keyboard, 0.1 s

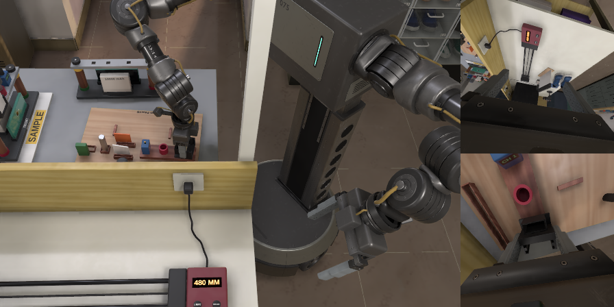R -103 1165 868, 0 100 0, 13 0 99, 62. L 198 758 345, -57 82 -3, 5 0 -100, 110. Base. Camera 1226, 3 81 59, 100 -4 0

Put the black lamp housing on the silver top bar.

R> a6 r15 w9 q3 x10
